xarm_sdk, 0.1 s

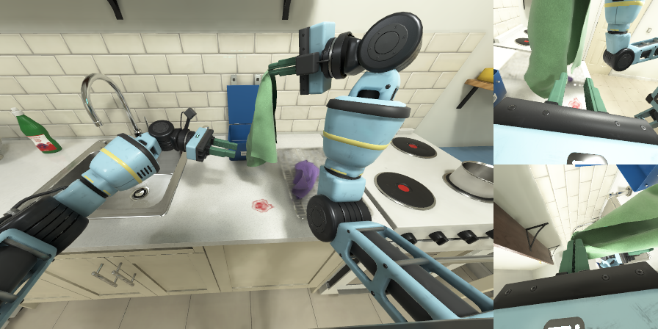R 588 -91 1325, 69 68 -25, -17 -18 -97, 2. L 564 20 1114, -16 -97 -17, -99 16 1, 31. Base. Head -3 40. Camera 153 -4 1402, 76 -4 -64, -5 -100 0
right.set_servo_cartesian([588.0, -91.4, 1324.7, -104.2, -0.2, -45.1])
right.set_gripper_position(14)
left.set_servo_cartesian([564.5, 19.7, 1114.1, 177.8, -80.2, -97.0])
left.set_gripper_position(240)
base.move(0.0, 0.0, 0.0)
head.move(-2.8, 40.1)

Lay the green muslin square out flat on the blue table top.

right.set_servo_cartesian([588.0, -91.3, 1324.8, -104.2, -0.2, -45.1])
right.set_gripper_position(0)
left.set_servo_cartesian([562.9, 5.8, 1110.1, 177.9, -80.1, -97.3])
base.move(0.0, -0.2, 0.0)
